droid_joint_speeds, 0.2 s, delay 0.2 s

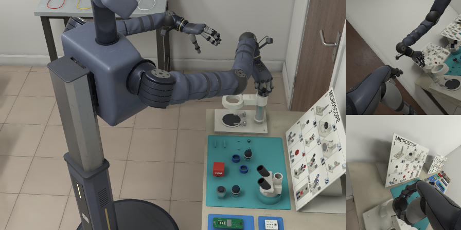R joints 70 13 -73 52 40 -114 132, 634 -219 970, 1 -1 -100, -18 -98 0, 28, tips 14 24 124, 24 67 126, 6 68 125, -10 43 56, -22 42 51. L joints 49 36 -49 70 129 -52 -82, 629 108 1031, 22 -61 -76, -19 74 -65, 96, tips 15 12 123, 21 -106 124, 4 -106 125, -13 -107 122, -28 -104 102. Torso joints 793. Base. Camera -678 -1184 2255, 48 57 -66, 75 -66 -3

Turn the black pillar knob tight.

[0.00, 0.15, -0.11, 0.31, 0.02, 0.10, -0.20, 0.67, -0.006, -0.032, 0.003, 0.003, 0.022, 0.001, 0.000, 0.019, 0.006, 0.000, 0.000, 0.000, 0.000, 0.000, 0.000, 0.00, 0.00, 0.00, 0.00, 0.00, 0.00, 0.00, 0.00, 0.000, 0.000, 0.000, 0.000, 0.000, 0.000, 0.000, 0.000, 0.000, 0.000, 0.000, 0.000, 0.000, 0.000, 0.000, -0.001, 0.000, 0.000, 0.00]
